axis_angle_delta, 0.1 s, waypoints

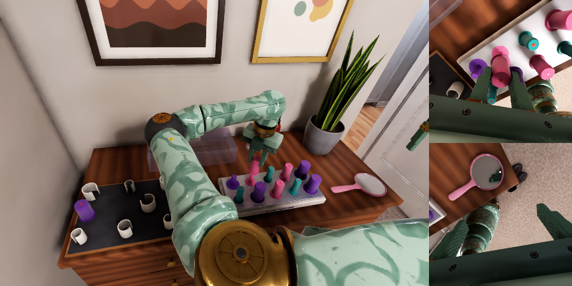R 495 -355 250, 0 0 -100, 0 -100 0, 110. L 463 160 148, 0 0 -100, -46 -89 0, 29. Base. Camera -56 275 638, 77 4 -64, 10 -99 6

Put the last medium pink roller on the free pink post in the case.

right position: 0.0 0.0 0.0
left position: -0.1 0.1 -0.1; rotation: 0.71 -0.69 -0.14 0.5; gripper: 0.0
base: 0.0 0.0 0.0
